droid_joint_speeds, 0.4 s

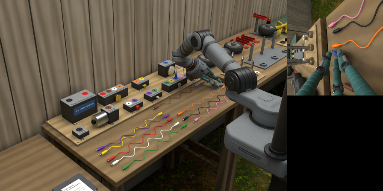R joints 5 12 67 71 -78 83 -36, 534 -351 25, -41 -67 -62, -57 72 -40, 21. Torso joints 722. Base. Camera -401 1159 937, 61 -61 -50, -70 -71 1

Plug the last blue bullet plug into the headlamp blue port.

[0.01, 0.00, 0.05, -0.03, 0.00, -0.02, 0.01, 0.83, 0.000, 0.000, 0.000, 0.000]
